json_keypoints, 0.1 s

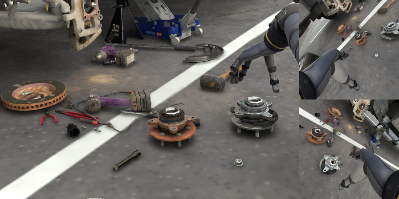R 592 -74 391, 0 0 -100, 100 0 0, 96, tips 15 -12 123, 21 106 124, 4 106 125, -13 107 122, -28 104 102. L 423 343 396, 0 0 -100, -100 0 0, 96, tips 15 12 123, 21 -106 124, 4 -106 125, -13 -107 122, -28 -104 102. Camera -196 1280 853, 68 -60 -41, -68 -73 -5
{"right": {"points": [591.9, -73.6, 511.3, 533.9, -73.6, 391.3, 649.9, -73.6, 391.3], "thumb": [14.9, -12.0, 123.1], "index": [21.1, 105.6, 124.3], "middle": [3.9, 106.3, 125.3], "ring": [-12.6, 106.7, 121.6], "little": [-28.2, 104.3, 102.2]}, "left": {"points": [422.8, 343.3, 516.4, 364.8, 343.3, 396.4, 480.8, 343.1, 396.4], "thumb": [15.0, 12.0, 123.1], "index": [21.1, -105.7, 124.2], "middle": [4.0, -106.2, 125.3], "ring": [-12.6, -106.9, 121.5], "little": [-28.1, -104.4, 102.2]}}

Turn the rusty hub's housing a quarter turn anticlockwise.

{}
